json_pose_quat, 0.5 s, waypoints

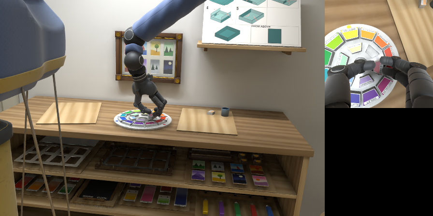R 610 -370 845, 32 -27 -91, -37 -92 14, 12, tips 0 -20 160, 15 11 158, -15 19 161. Base. Camera -690 -569 1263, 95 12 -29, 13 -99 3
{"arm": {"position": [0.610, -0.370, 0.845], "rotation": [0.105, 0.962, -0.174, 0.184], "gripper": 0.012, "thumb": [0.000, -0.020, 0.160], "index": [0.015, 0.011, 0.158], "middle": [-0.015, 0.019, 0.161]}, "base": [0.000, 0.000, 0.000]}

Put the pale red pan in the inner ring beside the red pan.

{"arm": {"position": [0.610, -0.370, 0.843], "rotation": [0.104, 0.962, -0.173, 0.183], "gripper": 0.000, "thumb": [0.000, -0.017, 0.158], "index": [0.015, 0.013, 0.159], "middle": [-0.015, 0.012, 0.158]}, "base": [0.000, 0.000, -0.001]}
